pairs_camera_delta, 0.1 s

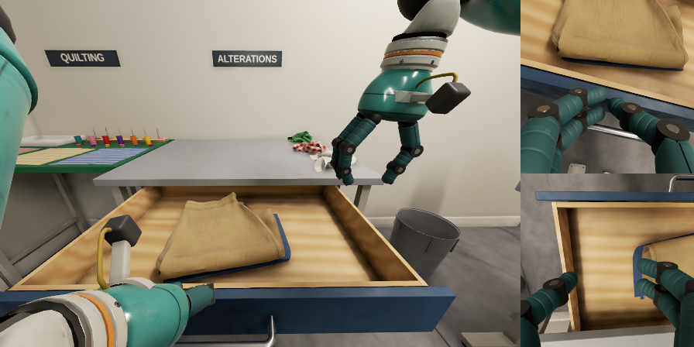R 177 1 286, -8 91 42, -100 -5 -9, 59, tips 0 -39 146, 12 37 147, -12 38 147. L -104 163 228, -1 44 90, 98 -20 10, 1, tips 0 9 145, 12 -9 146, -12 -9 146. Base. Head 0 23. Camera 1001, 0 -92 -39

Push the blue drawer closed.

R: position x=+11 y=-3 z=-30 rotation rx=-3.7 ry=+2.2 rz=-1.3 grip=+1 thumb thumb_x=+0 thumb_y=+0 thumb_z=+0 index index_x=+0 index_y=+0 index_z=+0 middle middle_x=+0 middle_y=+0 middle_z=+0 | L: position x=+2 y=+22 z=-4 rotation rx=+1.5 ry=+0.6 rz=+1.1 grip=+2 thumb thumb_x=+0 thumb_y=+2 thumb_z=+1 index index_x=+0 index_y=-2 index_z=+1 middle middle_x=+0 middle_y=-1 middle_z=+1 | base forward=+0 left=+0 turn_left=+0.0 | head pan=-0.1 tilt=+0.0
